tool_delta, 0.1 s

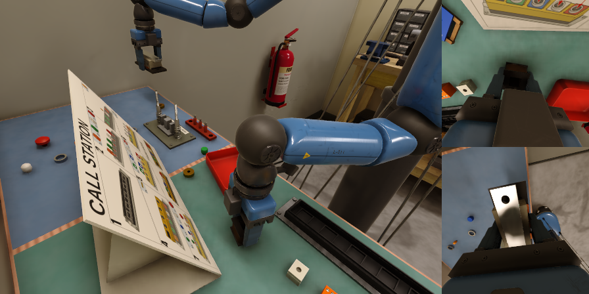R -252 283 879, 0 100 0, 76 0 65, 58. L 70 416 281, 1 100 0, -34 0 94, 45. Base. Camera 440, 3 60 80, 100 -5 0

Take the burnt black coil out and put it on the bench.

R499500498500500500490 L499500503500501500518 B500500500
